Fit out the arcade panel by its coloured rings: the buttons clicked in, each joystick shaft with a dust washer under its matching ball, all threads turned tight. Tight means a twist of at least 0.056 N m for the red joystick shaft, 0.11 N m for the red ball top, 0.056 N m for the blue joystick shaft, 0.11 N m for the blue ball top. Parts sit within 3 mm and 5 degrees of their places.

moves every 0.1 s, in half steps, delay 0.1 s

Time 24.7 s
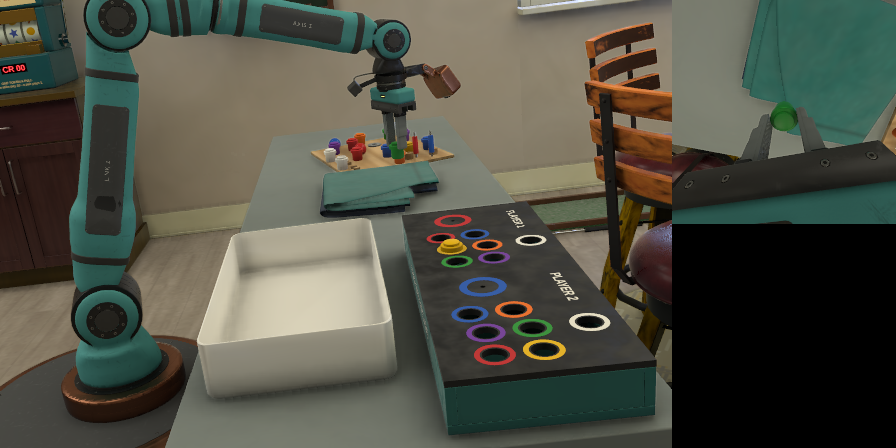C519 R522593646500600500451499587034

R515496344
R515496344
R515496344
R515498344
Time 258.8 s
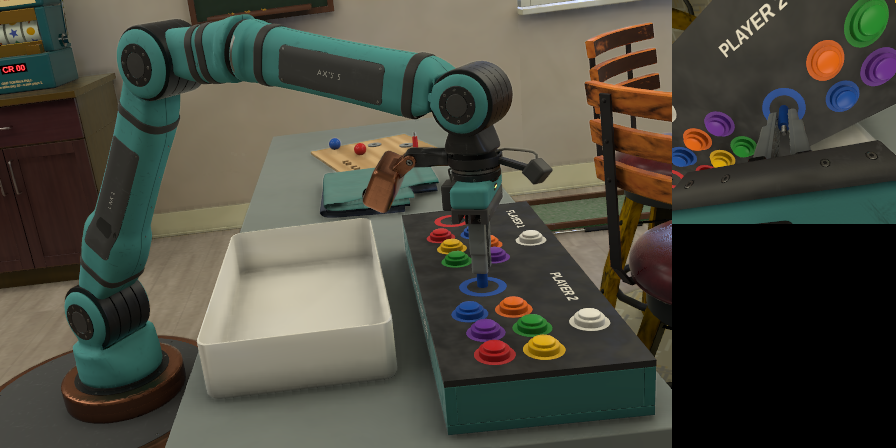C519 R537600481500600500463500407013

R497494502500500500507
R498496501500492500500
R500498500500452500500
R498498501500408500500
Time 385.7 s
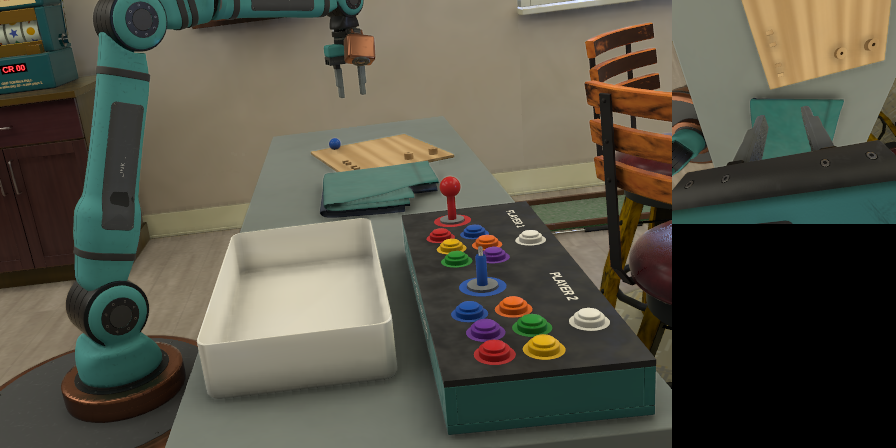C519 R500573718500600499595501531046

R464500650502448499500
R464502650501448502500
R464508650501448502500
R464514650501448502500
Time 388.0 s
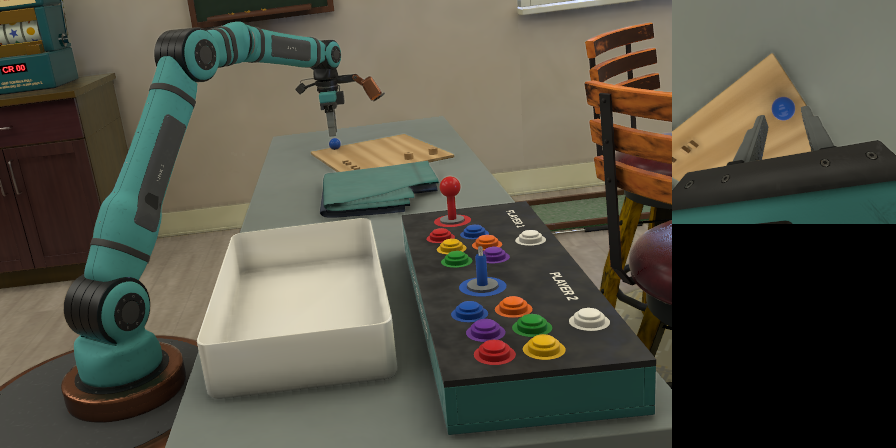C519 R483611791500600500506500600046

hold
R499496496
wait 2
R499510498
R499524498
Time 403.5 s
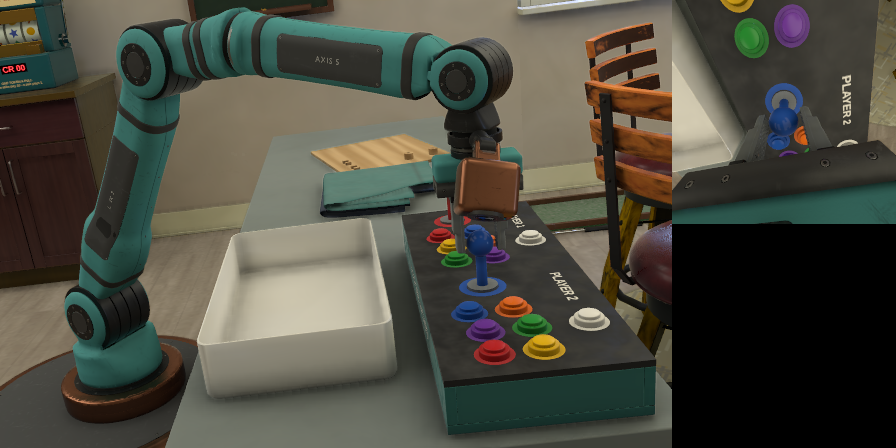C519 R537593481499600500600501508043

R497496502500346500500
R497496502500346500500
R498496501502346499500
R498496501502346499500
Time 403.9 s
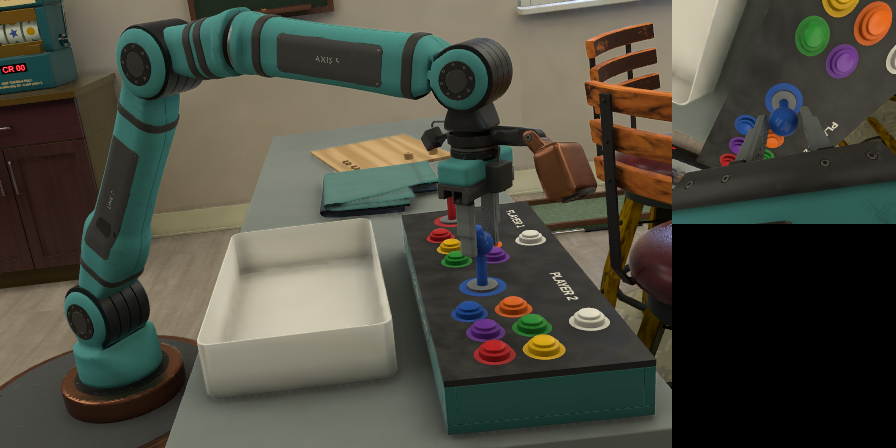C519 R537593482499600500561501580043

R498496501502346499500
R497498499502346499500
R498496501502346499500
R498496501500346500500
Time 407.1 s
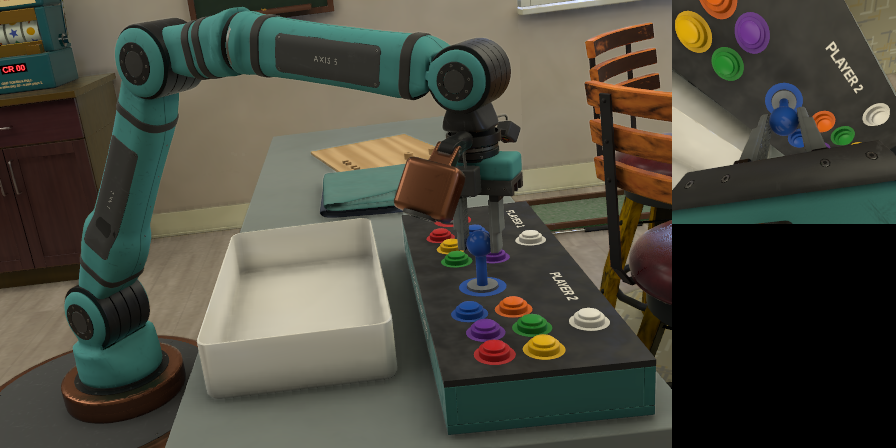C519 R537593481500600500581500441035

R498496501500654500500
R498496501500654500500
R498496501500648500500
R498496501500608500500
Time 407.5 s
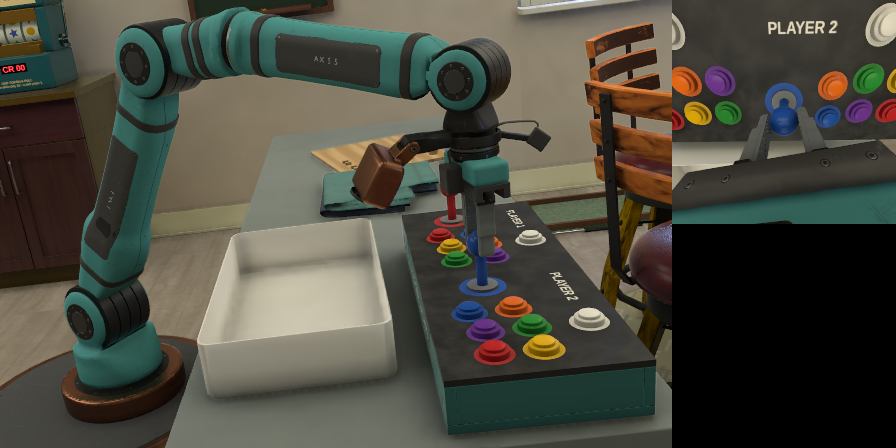C519 R537593481500600500510500401035

R498496501500564500500
hold
hold
hold
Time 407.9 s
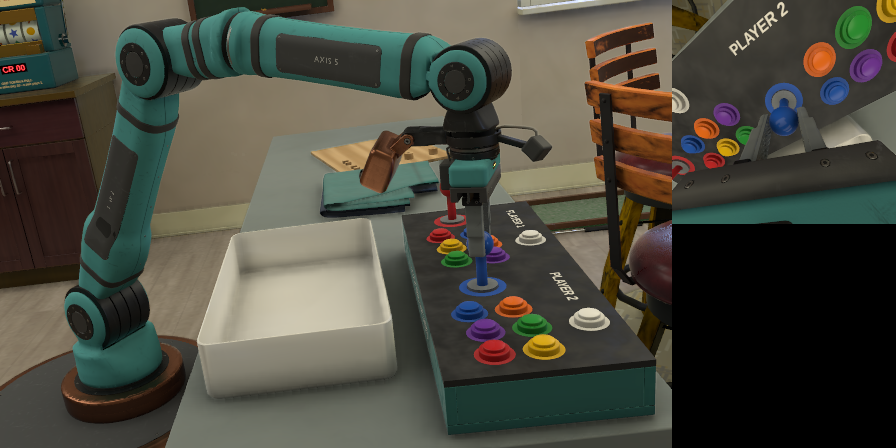C519 R537593481500600500464500407035

hold
R497496502500500500510
R497496502500500500507
hold
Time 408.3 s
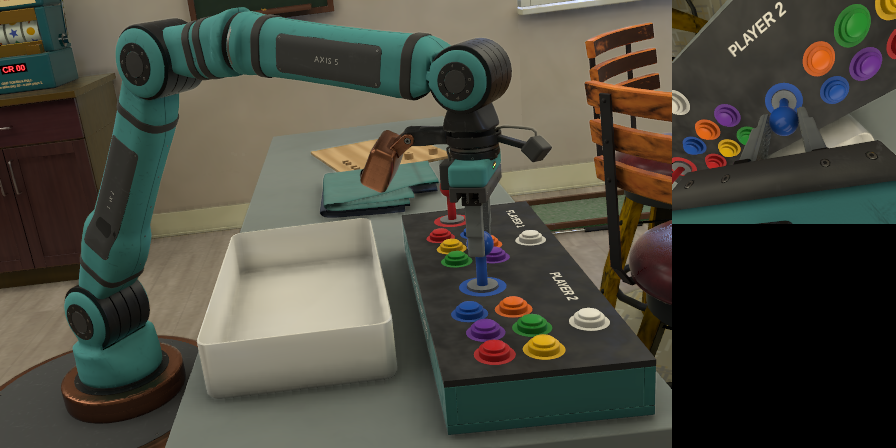C519 R537593481500600500463500407044

R498496501
R498496501500492500500
R498496501500452500500
R498496501500408500500
R498496501500370500500
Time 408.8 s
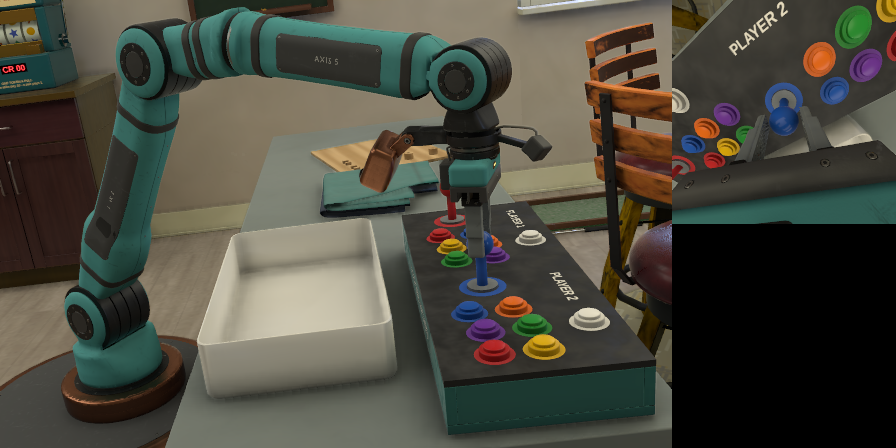C519 R537593481500600500464500407042

R498496501500354500500
R498496501500348500500
R497496502500346500500
R497496502499346498500
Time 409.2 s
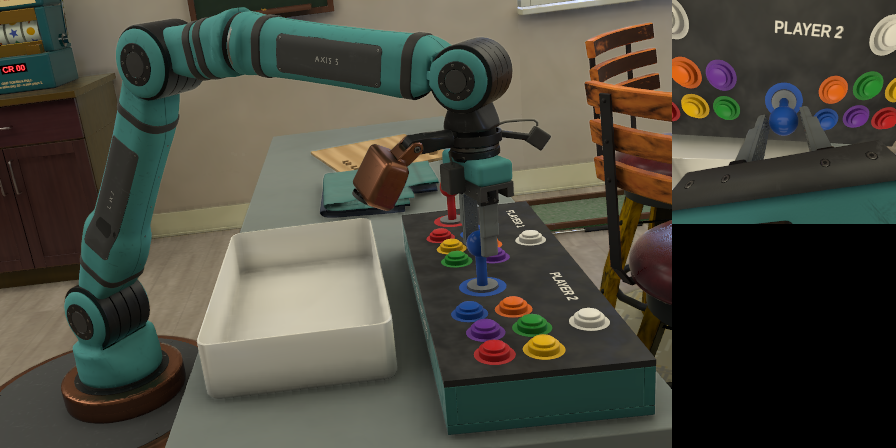C519 R537593481499600500539501408042

R498496504499346498500
R499496503499346498500
R498496501500346500500
R498498501500346500500
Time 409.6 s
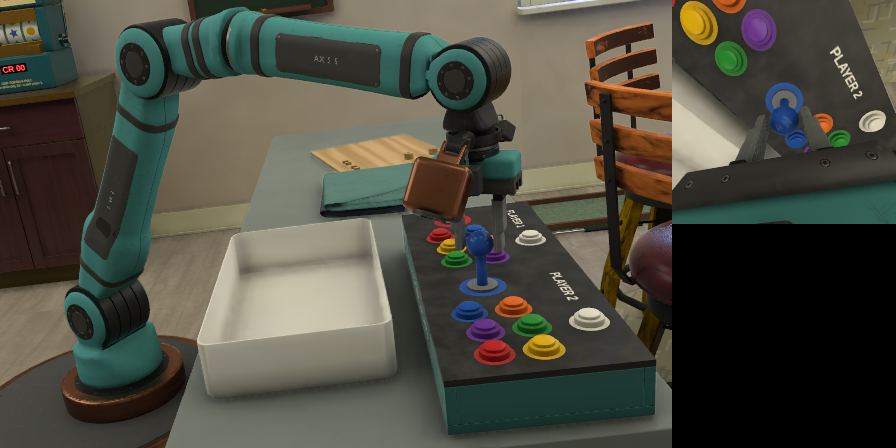C519 R537593481500600500594500467042

R498498501500346500500
R497496502500346500500
R497496502500346500500
R497496502502346499500
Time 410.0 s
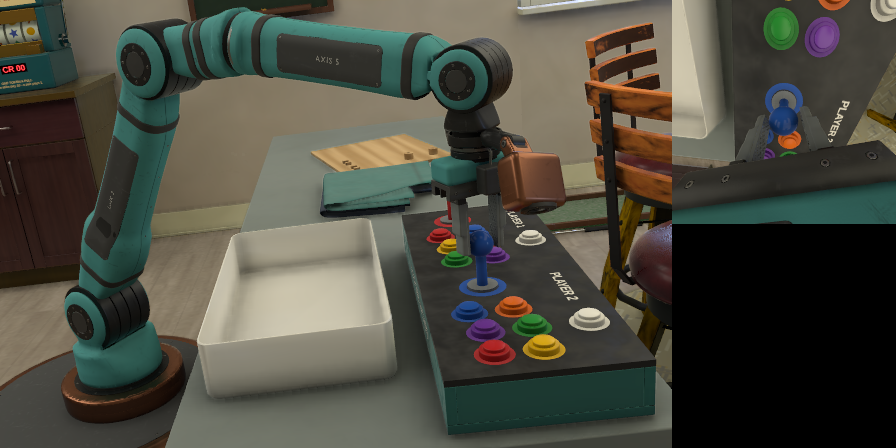C519 R537593481499600500588501548042

R498496501502346499500
R498496501502346499500
R498496501502344499500
R498496501502344499500
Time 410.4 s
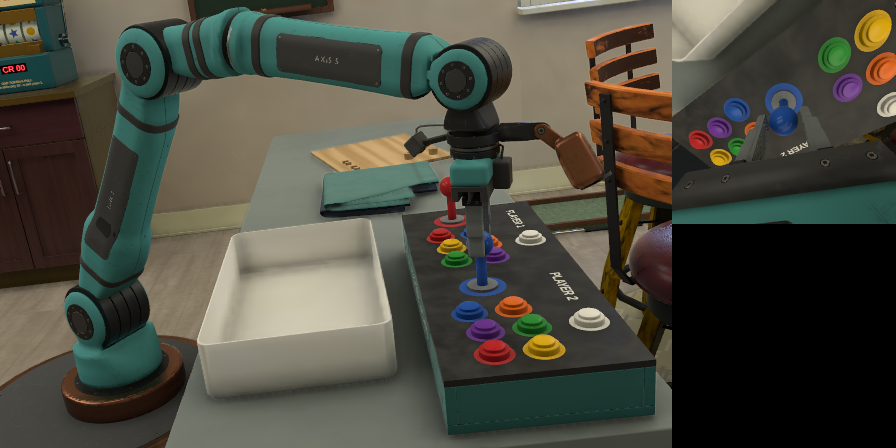C519 R537593481499600500524500597042

R498496501500346500500
R498498501500346500500
R498498501500354500500
R498498501500392500500
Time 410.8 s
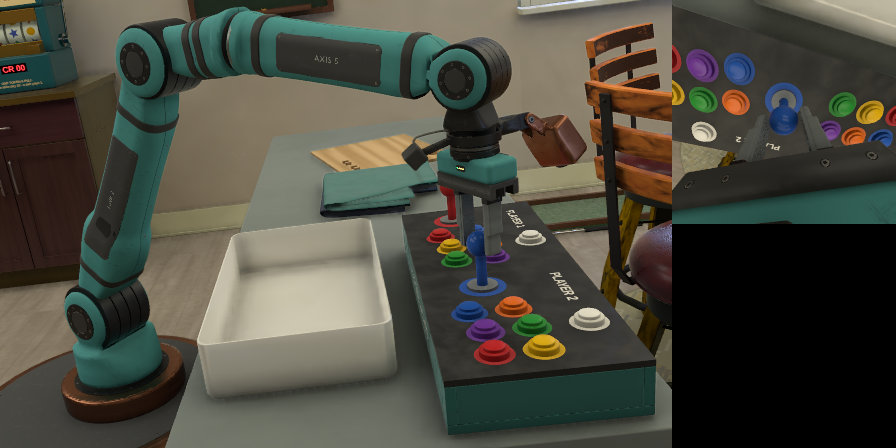C519 R537593481500600500444500583042

hold
hold
R497496502501492502494
hold
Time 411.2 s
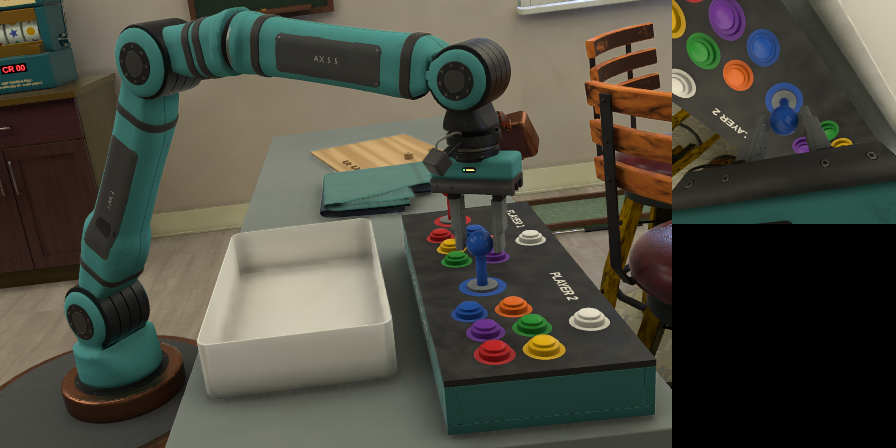C519 R537593481500600499413500549042

R497496502500500500494
hold
R498496501500508500494
R498496501500546500500
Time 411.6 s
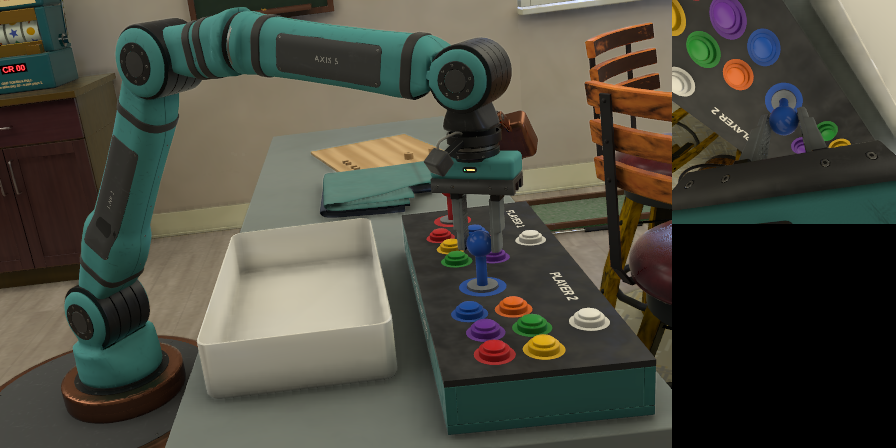C519 R537593481500600500412500547036

R498496501500592500500
R498496501499630498500
R497496502499646498500
R497496502499652498500
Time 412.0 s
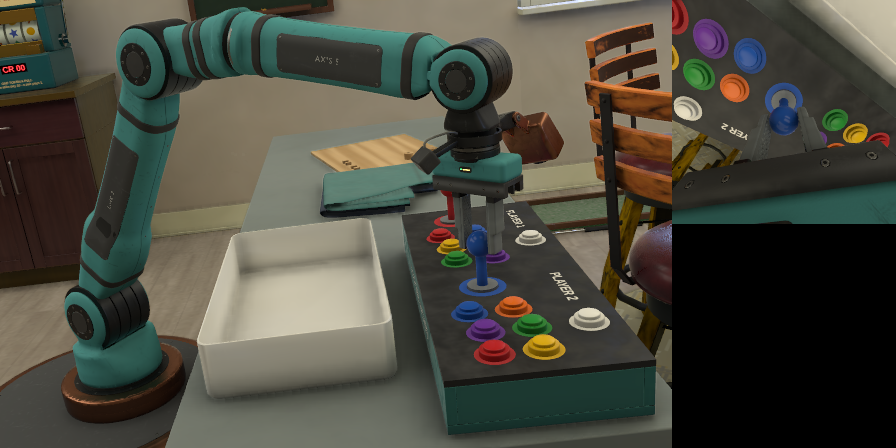C519 R537593481499600500435499576035

R497496502499654498500
R497496502500654500500
R497496502500654500500
R497496502500654500500
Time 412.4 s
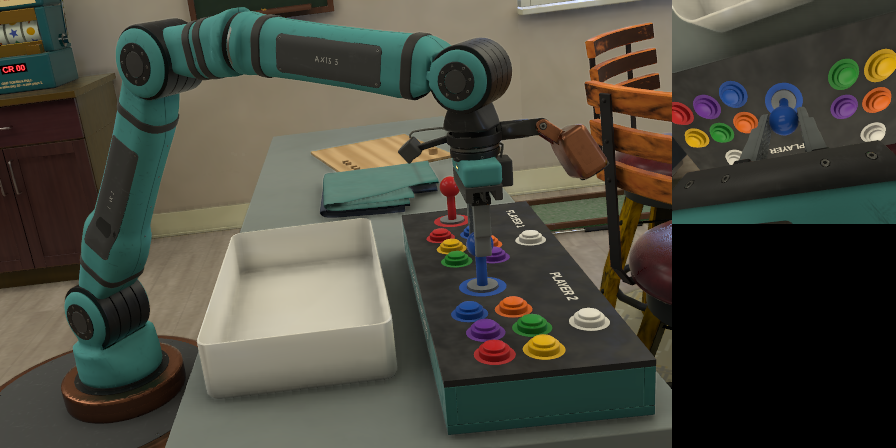C519 R537593481500600500512500599035

R497496502498654501500
R497496502498654501500
R497496502498654501500
R497496502498654501500
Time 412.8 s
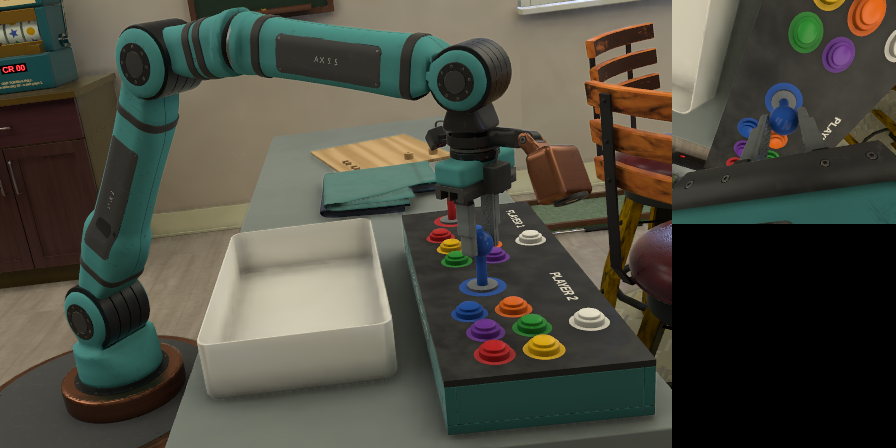C519 R537593481500600500582500558035

R497496502498654501500
R497496502498654501500
R498496504498654501500
R498496504500654500500
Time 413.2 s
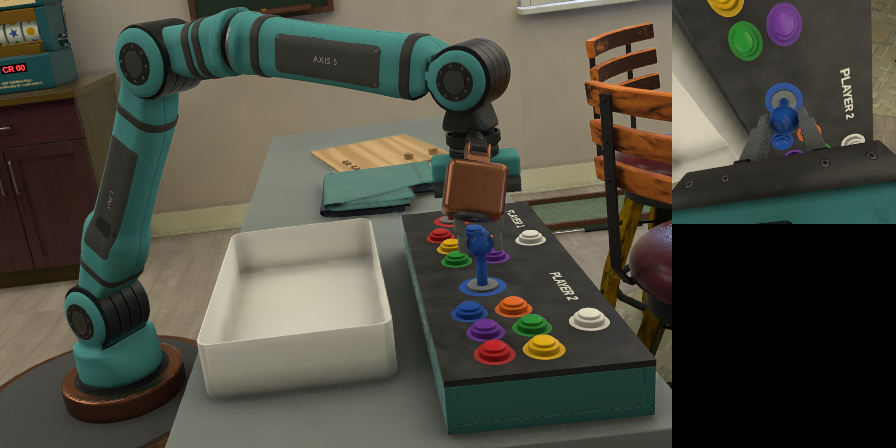C519 R537593481500600500598500478035

R499494503500654500500
R499494503500654500500
R498494501500654500500
R498494501500654500500
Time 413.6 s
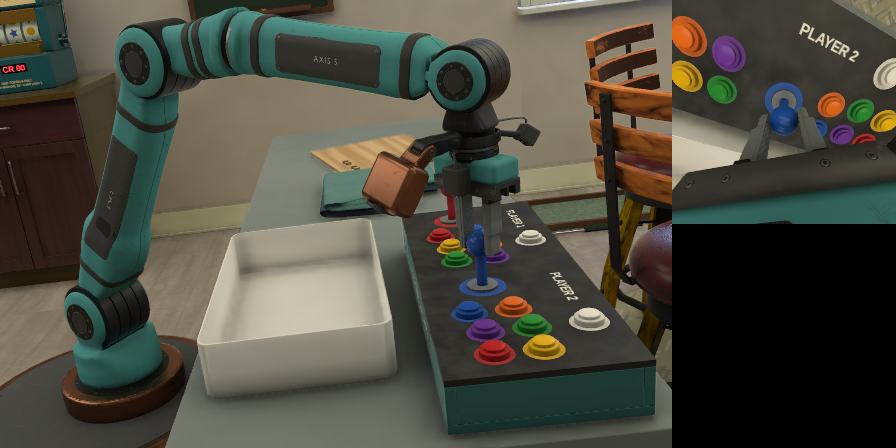C519 R537593481500600500550500413035

R498494501500646500500
R498494501500608500500
hold
R498494501499526498500
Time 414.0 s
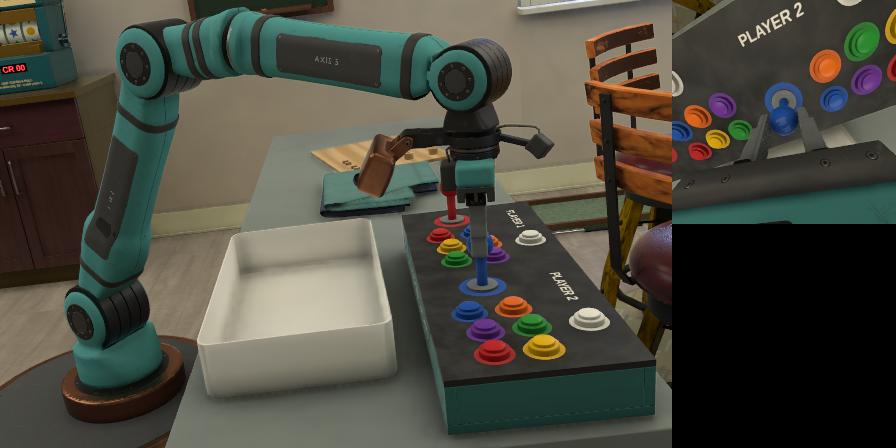C519 R537593481499600500474500404035

hold
hold
hold
R498494501500500500510
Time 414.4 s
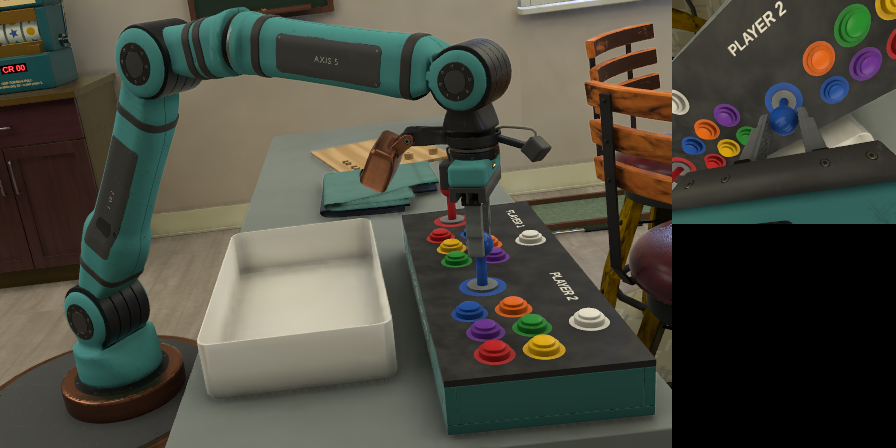C519 R537593481499600500463500407035

R498494501500500500507
hold
hold
R498498501500492500500
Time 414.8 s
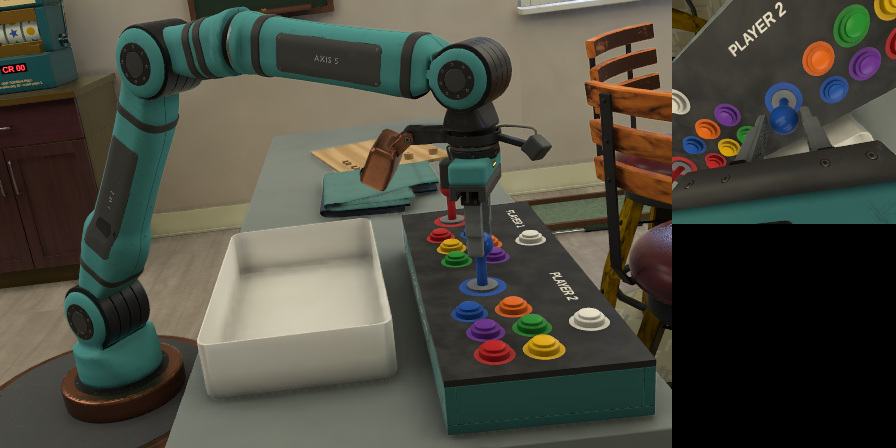C519 R537593481499600500463500407042

R498498501500454500500
R498498501500408500500
R497496502500370500500
R497496502500352500500
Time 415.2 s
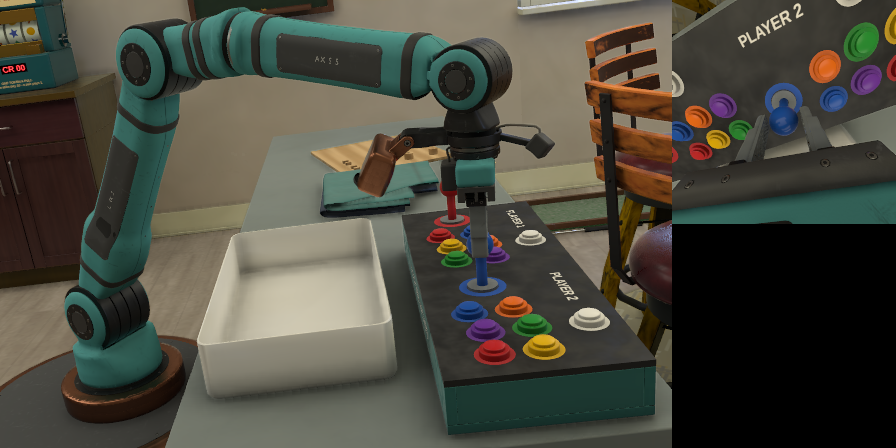C519 R537593481499600500489500401042

R498496504500348500500
R499496503500346500500
R499496503500346500500
R498496501500346500500
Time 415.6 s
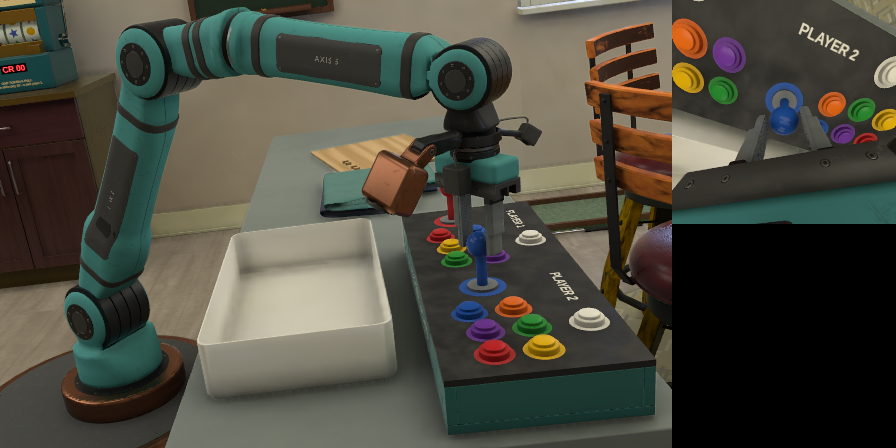C519 R537593481499600500565501424042

R498496501500346500500
R498496501500346500500
R498496501502346499500
R497496502501346497500
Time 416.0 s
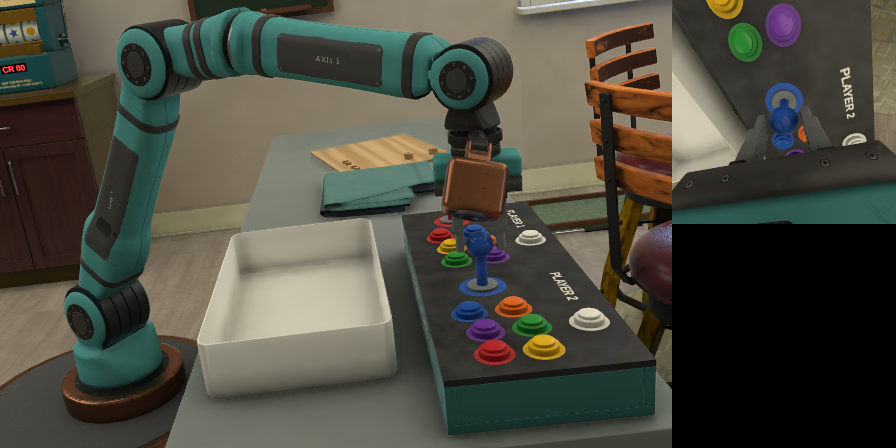C519 R537593481499600500600501498042

R497498502501346497500
R497496502499346498500
R498496501500346500500
R498496501500346500500
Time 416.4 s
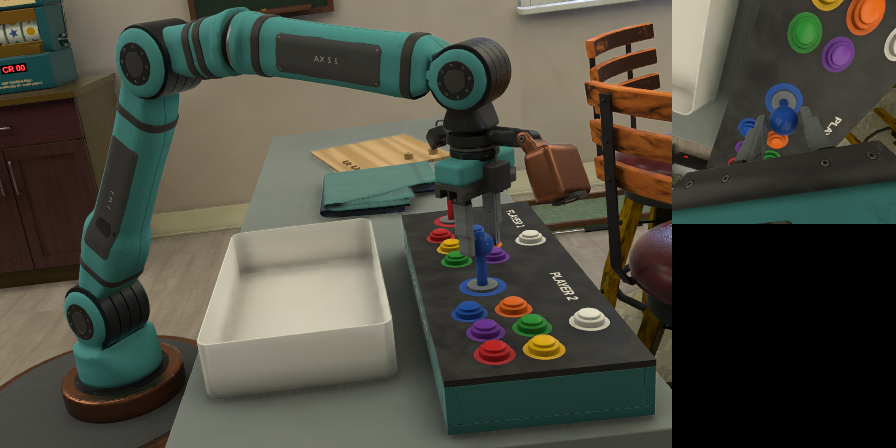C519 R537593482500600500569500572042

R498498501500346500500
R498498501502346499500
R497496502502346499500
R497496499503346501500
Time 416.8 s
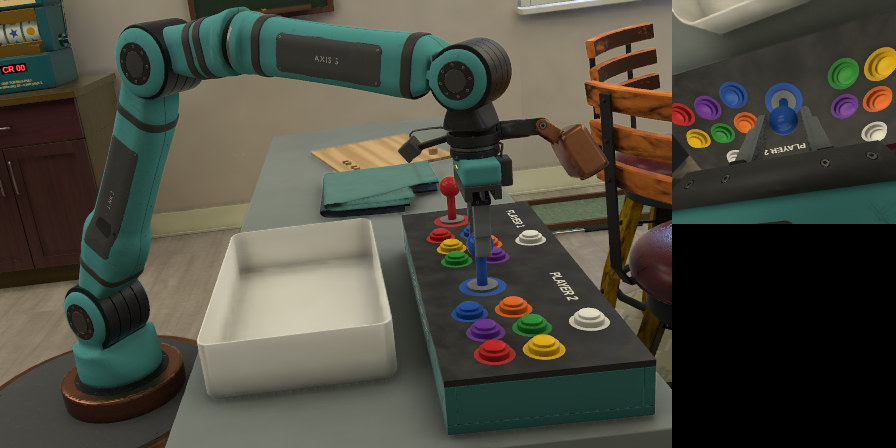C519 R537593482500600500492500600042

R497496499500346500500
R498496501500352500500
R498496501500392500500
R497496502500436500500
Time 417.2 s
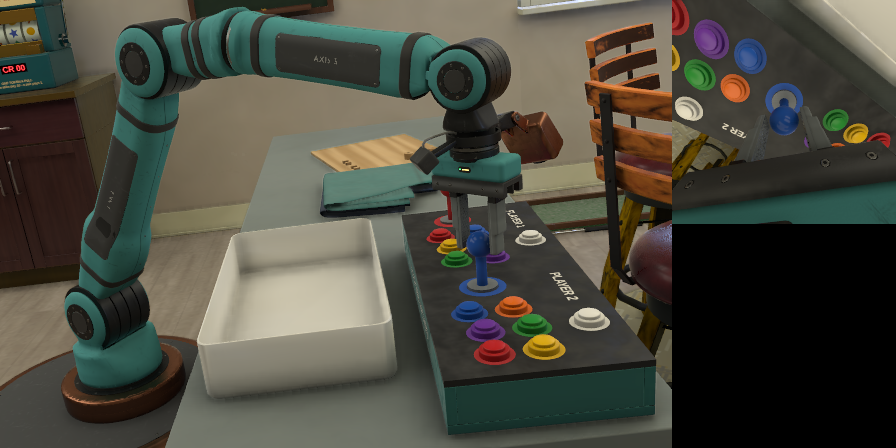C519 R537593481500600500422500562042

hold
R498498501500494500494
hold
R499496503500502500494
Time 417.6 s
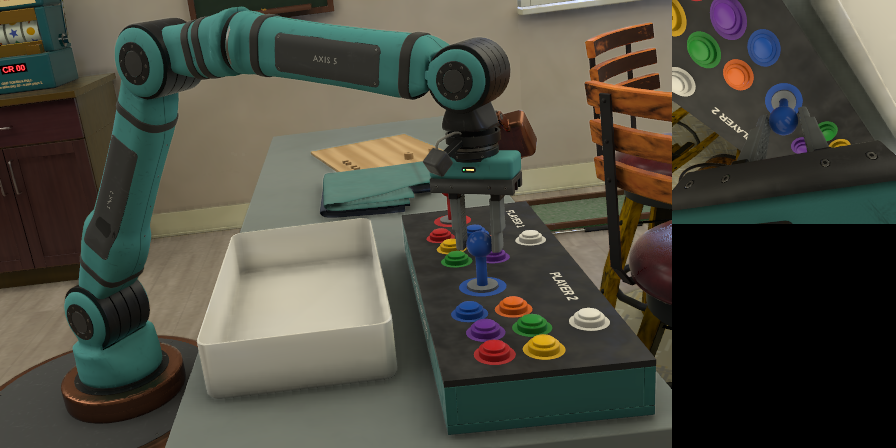C519 R537593481500600500412500547037

hold
R497496502500500500494
hold
R498496501500506500500
R498496501500546500500
R498496501500592500500
